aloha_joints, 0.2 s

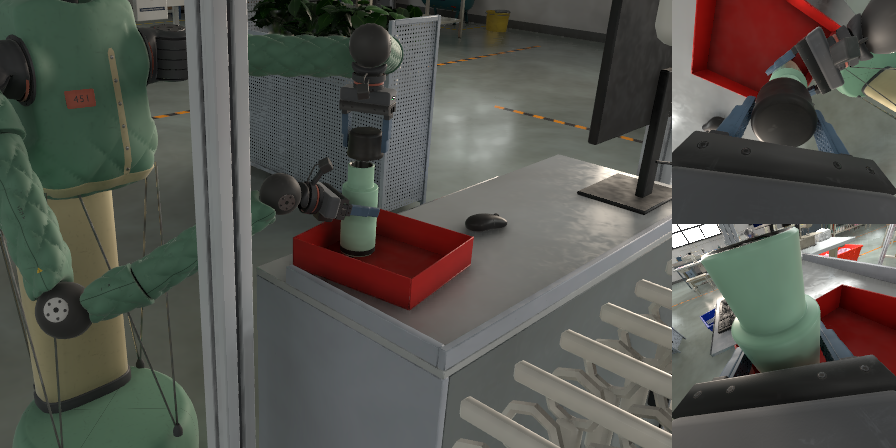R joints 37 3 -53 103 -137 44 -6, 693 350 112, 32 91 -26, 94 -33 0, 77. L joints 85 61 -72 114 -87 103 166, 695 342 258, 0 0 -100, -92 -39 0, 77. Torso joints 709. Camera 1732 -757 726, -65 64 -40, 69 72 3
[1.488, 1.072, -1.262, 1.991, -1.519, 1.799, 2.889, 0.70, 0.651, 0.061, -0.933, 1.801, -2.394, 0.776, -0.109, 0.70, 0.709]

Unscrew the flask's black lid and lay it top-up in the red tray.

[1.476, 1.046, -1.250, 1.891, -1.547, 1.809, 2.673, 0.61, 0.646, 0.063, -0.936, 1.795, -2.392, 0.768, -0.115, 0.61, 0.717]
